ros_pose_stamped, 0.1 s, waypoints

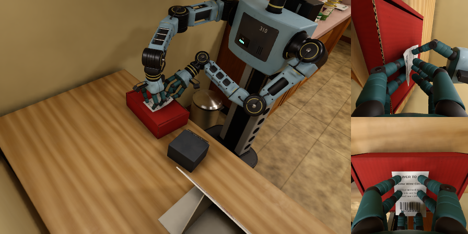R 563 -68 873, -8 -1 -100, 9 -100 0, 31, tips 19 -23 131, 19 24 131, -19 24 131, -19 -24 131. L 491 -75 886, 85 7 -53, 52 5 85, 11, tips 19 13 131, 19 -14 132, -19 -13 131, -19 12 131. Base. Camera 974 574 1541, -46 -55 -70, -82 55 11
right_pose: {position: {x: 0.5632, y: -0.0677, z: 0.8734}, orientation: {x: 0.998, y: 0.044, z: -0.038, w: 0.001}}
right_gripper: {position: 0.0313}
right_thumb: {thumb_x: 0.0186, thumb_y: -0.0235, thumb_z: 0.1308}
right_index: {index_x: 0.0186, index_y: 0.0240, index_z: 0.1307}
right_middle: {middle_x: -0.0186, middle_y: 0.0240, middle_z: 0.1309}
right_ring: {ring_x: -0.0186, ring_y: -0.0237, ring_z: 0.1309}
left_pose: {position: {x: 0.4912, y: -0.0754, z: 0.8862}, orientation: {x: 0.590, y: 0.645, z: 0.358, w: 0.329}}
left_gripper: {position: 0.0109}
left_thumb: {thumb_x: 0.0186, thumb_y: 0.0133, thumb_z: 0.1311}
left_index: {index_x: 0.0186, index_y: -0.0137, index_z: 0.1318}
left_middle: {middle_x: -0.0186, middle_y: -0.0134, middle_z: 0.1307}
left_ring: {ring_x: -0.0186, ring_y: 0.0125, ring_z: 0.1308}
base: {forward: 0.0000, left: 0.0000, turn_left: 0.000}

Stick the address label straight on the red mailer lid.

right_pose: {position: {x: 0.5635, y: -0.0697, z: 0.8660}, orientation: {x: 0.998, y: 0.044, z: -0.044, w: 0.003}}
right_gripper: {position: 0.0317}
right_thumb: {thumb_x: 0.0187, thumb_y: -0.0243, thumb_z: 0.1308}
right_index: {index_x: 0.0186, index_y: 0.0238, index_z: 0.1310}
right_middle: {middle_x: -0.0186, middle_y: 0.0240, middle_z: 0.1310}
right_ring: {ring_x: -0.0186, ring_y: -0.0246, ring_z: 0.1309}
left_pose: {position: {x: 0.4910, y: -0.0753, z: 0.8858}, orientation: {x: 0.589, y: 0.644, z: 0.361, w: 0.329}}
left_gripper: {position: 0.0286}
left_thumb: {thumb_x: 0.0185, thumb_y: 0.0211, thumb_z: 0.1309}
left_index: {index_x: 0.0186, index_y: -0.0251, index_z: 0.1301}
left_middle: {middle_x: -0.0186, middle_y: -0.0220, middle_z: 0.1307}
left_ring: {ring_x: -0.0186, ring_y: 0.0214, ring_z: 0.1307}
base: {forward: 0.0008, left: -0.0003, turn_left: 0.000}
